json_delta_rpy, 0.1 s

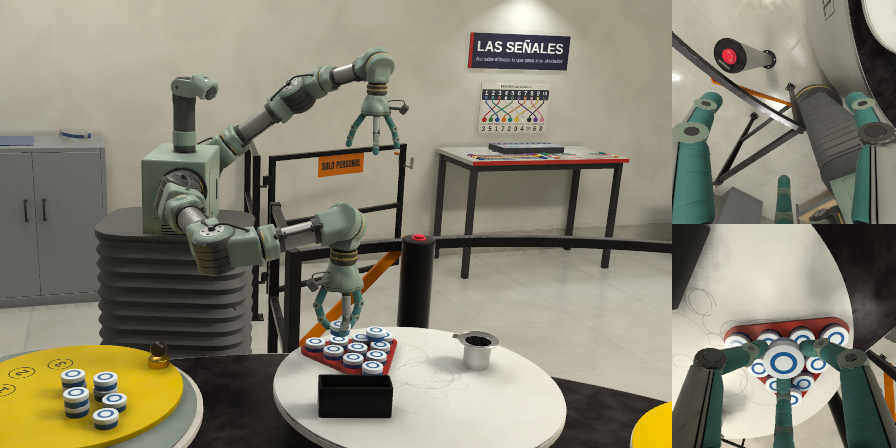R 460 -519 190, 0 0 -100, -20 98 0, 40, tips 0 -29 146, 24 14 146, -24 13 146. L 560 102 500, 0 0 -100, 0 -100 0, 142, tips 0 82 147, 71 -41 147, -71 -41 147. Base. Camera 394 -2067 837, 3 97 -26, 100 -2 4

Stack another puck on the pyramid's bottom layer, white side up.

{"right": {"position": {"x": 16.3, "y": 8.4, "z": -3.7}, "rotation": {"roll": 0.0, "pitch": 0.0, "yaw": -0.7}, "grip": 0.18}}
